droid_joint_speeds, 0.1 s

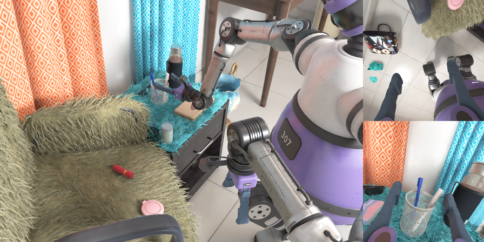R joints 51 65 -122 77 -25 -87 -21, 410 -682 132, 64 -76 5, -77 -64 0, 94. L joints 78 45 -75 125 87 -100 78, 376 177 329, 0 0 -100, 0 -100 0, 100. Torso joints 37. Camera 649 748 1054, -17 -77 -62, -98 19 4

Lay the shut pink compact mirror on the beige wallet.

[0.12, 0.30, 0.00, 0.73, -0.13, -0.37, -0.27, 0.06, 0.00, 0.01, 0.00, 0.01, 0.00, 0.00, 0.00, 0.00, 0.001]
